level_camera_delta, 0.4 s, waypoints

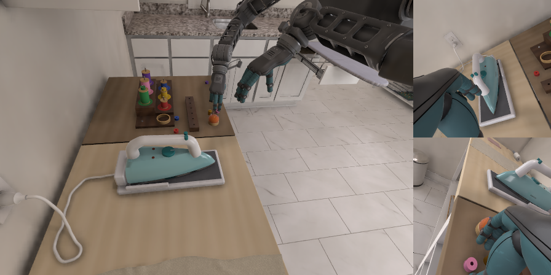R 84 525 795, 0 100 0, -19 0 -98, 45, tips 15 17 124, 24 77 125, 6 77 125, -10 40 66. L 166 313 554, 0 100 0, 91 0 41, 96, tips 15 12 123, 21 -106 124, 4 -106 125, -13 -107 122. Base. Camera 567, 4 68 73, 100 -6 0

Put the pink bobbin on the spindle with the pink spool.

R500507501500500500501t500500500i500500500m500500500r500499500 L500500500 B500500500
